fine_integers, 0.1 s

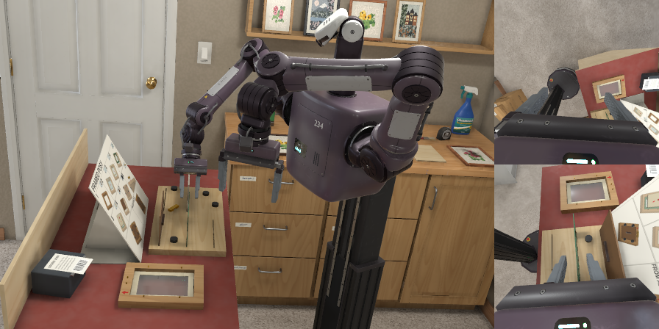R 305 -393 151, 24 52 -82, 91 -41 0, 38. L 423 181 469, 0 0 -100, 70 -71 0, 110. Base. Camera 985 1108 1020, -47 -78 -41, -88 47 9
30533,-39308,15098,-22867,-14743,-7193,3789,42327,18087,46934,-29038,-11959,29,11000,0,0,0

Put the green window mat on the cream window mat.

31063,-38153,13375,-22881,-14739,-7185,3789,42351,18085,46928,-29045,-11960,35,11000,1,-1,0
